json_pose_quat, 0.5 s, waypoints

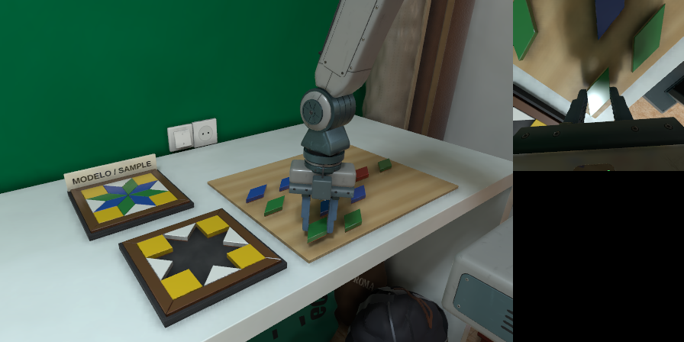R 420 194 41, 0 0 -100, -70 -72 0, 34. Base. Camera 13 617 418, 75 -52 -42, -57 -82 0
{"arm": {"position": [0.420, 0.194, 0.041], "rotation": [0.001, 0.927, -0.375, 0.000], "gripper": 0.034}, "base": [0.000, 0.000, 0.000]}

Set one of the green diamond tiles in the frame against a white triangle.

{"arm": {"position": [0.497, 0.309, 0.060], "rotation": [0.002, 0.994, -0.107, 0.000], "gripper": 0.031}}
